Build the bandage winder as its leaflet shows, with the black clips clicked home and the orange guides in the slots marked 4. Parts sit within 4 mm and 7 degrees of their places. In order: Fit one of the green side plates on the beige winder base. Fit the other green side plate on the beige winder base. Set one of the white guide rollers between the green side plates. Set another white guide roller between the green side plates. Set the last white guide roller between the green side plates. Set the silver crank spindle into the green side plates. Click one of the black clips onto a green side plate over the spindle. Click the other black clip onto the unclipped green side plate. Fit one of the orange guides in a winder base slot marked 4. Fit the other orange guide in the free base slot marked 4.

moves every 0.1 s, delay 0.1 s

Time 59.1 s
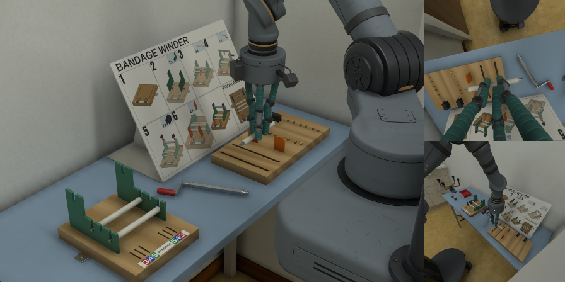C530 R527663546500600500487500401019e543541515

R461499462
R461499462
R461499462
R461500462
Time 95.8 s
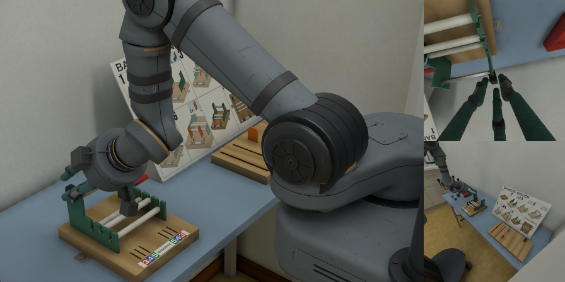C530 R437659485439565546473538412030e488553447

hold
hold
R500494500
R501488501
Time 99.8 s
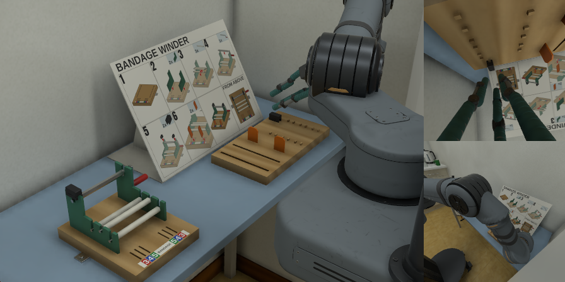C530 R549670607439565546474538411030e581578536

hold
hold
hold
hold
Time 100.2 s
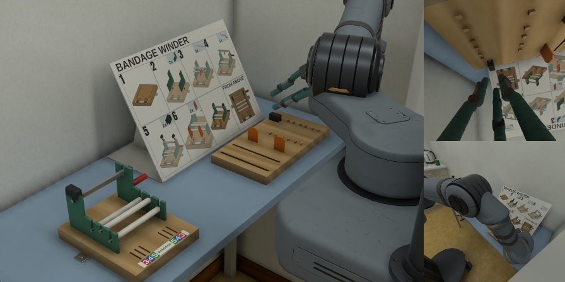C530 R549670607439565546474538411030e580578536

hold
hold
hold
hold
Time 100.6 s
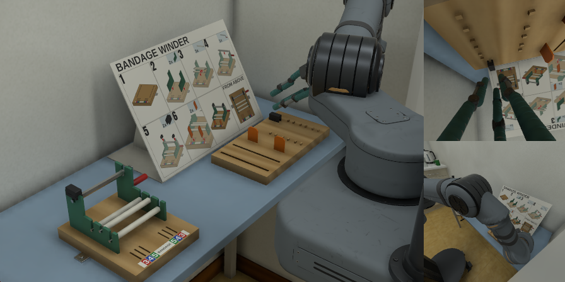C530 R548670607439565546474538411030e580578536

hold
hold
hold
hold
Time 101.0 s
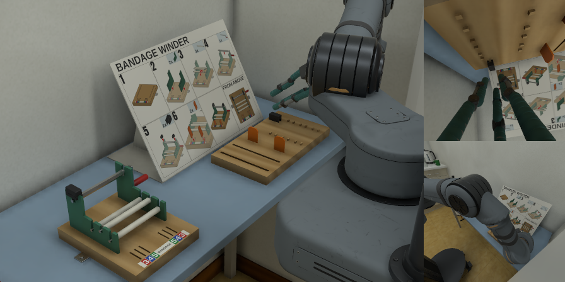C530 R548670607439565546474538411030e580578536

hold
hold
hold
hold
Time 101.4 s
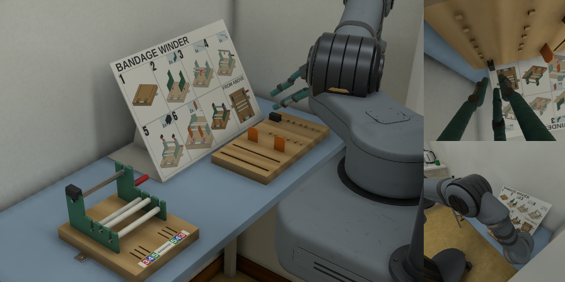C530 R548670607439565546474538411030e580578536

hold
hold
R500501500
R499504500
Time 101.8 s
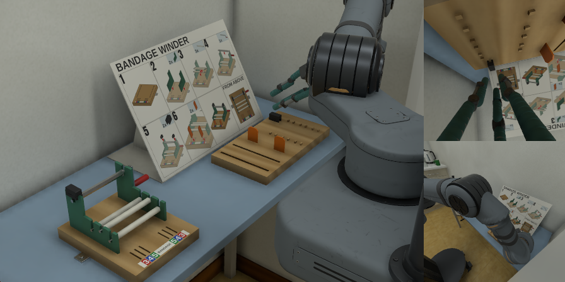C530 R548670607439565546474538411030e580578536

R498508501
R497514503
R496518503
R497516503500501500500
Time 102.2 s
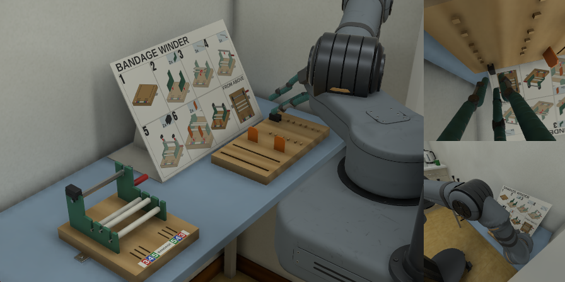C530 R547675608439565545474538411030e580583537

R498511502
R498508502
R498507502
R499504501
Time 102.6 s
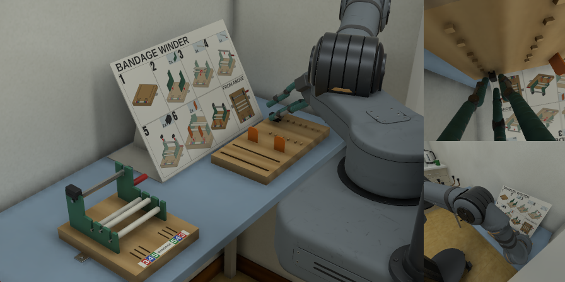C530 R546680609439565546473538411030e580587538

hold
hold
R500500500500500500470
hold
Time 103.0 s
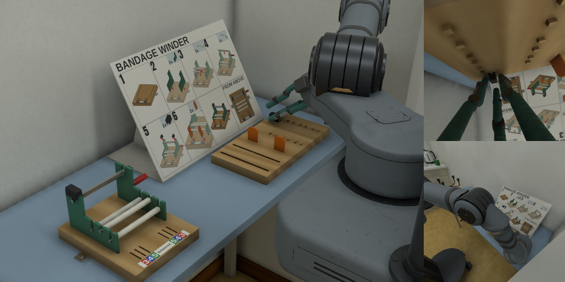C530 R546680609439565546473538411030e579587538

hold
hold
hold
hold
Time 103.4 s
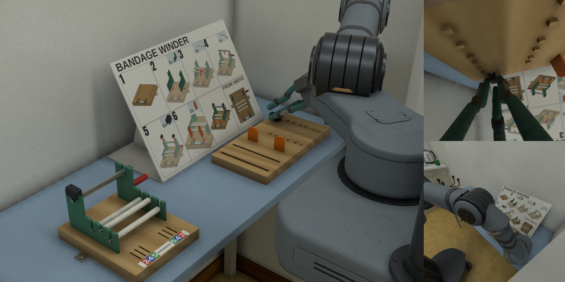C530 R546680609439565546473538411019e579587538

hold
hold
hold
hold
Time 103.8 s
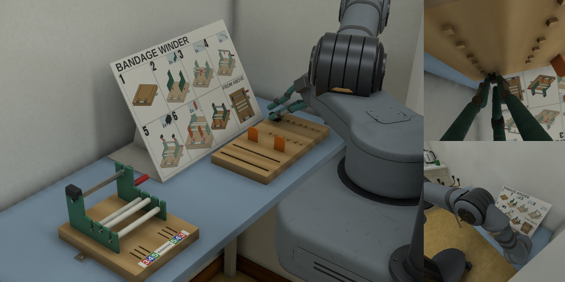C530 R546680609439565546473538411019e579587538

hold
hold
hold
hold
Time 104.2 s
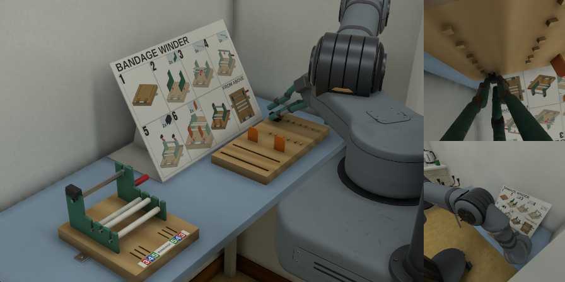C530 R546680609439565546473538411018e579587538

hold
R500495500
R499490498
R494485492
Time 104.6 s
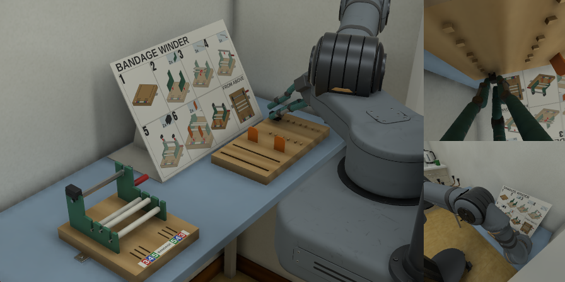C530 R546678608439565546473538412018e579585537

R486482485e486477490
R476482476
R468484467
R465486462
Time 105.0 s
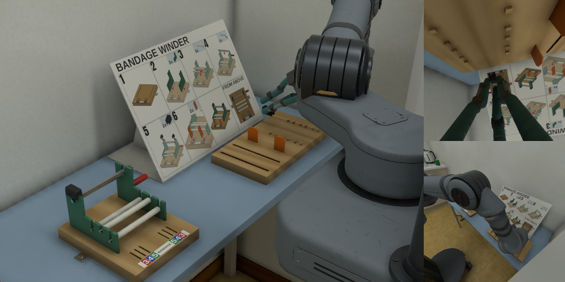C530 R537670599440565547473538412018e571574532

R465488461
R464490461
R464491460
R464491460500500500500
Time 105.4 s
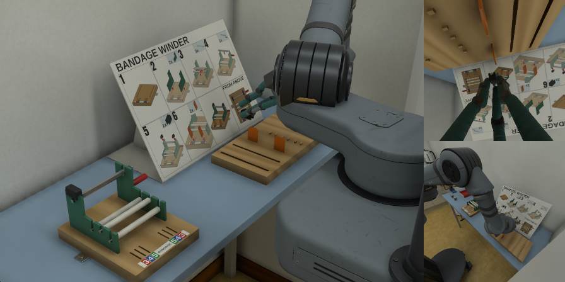C530 R520665580440565547472538412018e560564523

R464490460
R463490461e470484473
R464491461
R464491461
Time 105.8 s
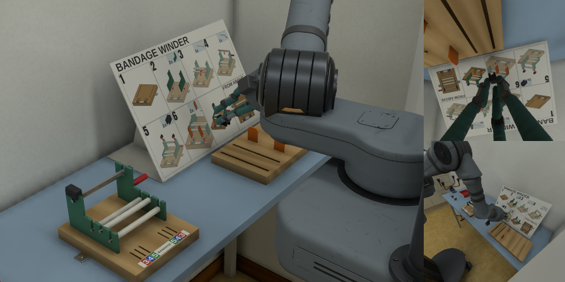C530 R504661563440565547472538412018e547557512

R464491461
R464491461
R464491461
R464491461
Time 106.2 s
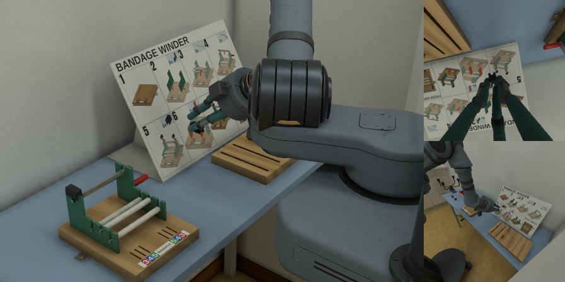C530 R491657548440565547472538412018e534552501

R464491461
R464491461
R464490460
R464492460
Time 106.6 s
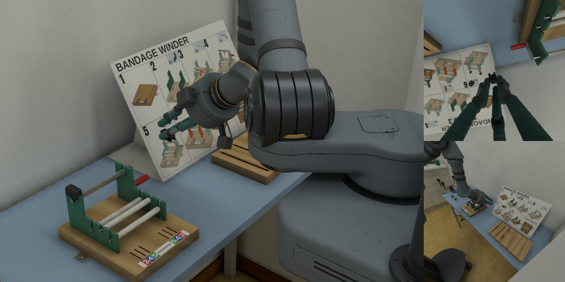C530 R475653531440565547472538412018e521547487

R464494461
R466497464
R471500468
R480502478
